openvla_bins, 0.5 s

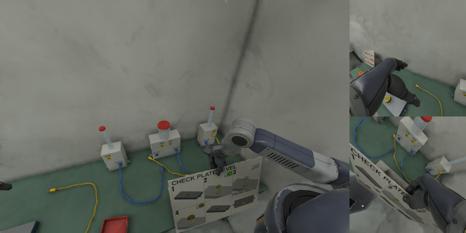R 176 228 512, 15 96 24, -32 -18 93, 0, tips 16 41 124, 21 53 125, 5 52 124, -12 50 120, -27 49 109. L -523 172 354, -2 40 92, 90 41 -16, 96, tips 15 12 123, 21 -106 124, 4 -106 125, -13 -107 122, -28 -104 102. Base. Camera 774, 0 -80 -61

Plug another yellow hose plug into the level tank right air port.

180 118 141 128 128 128 0 128 128 128 128 128 128 128 128 128 128 128 128 128 128 128 128 128 128 128 128 128 255 128 128 128 128 128 128 128 128 128 128 128 128 128 128 128 128 128 128
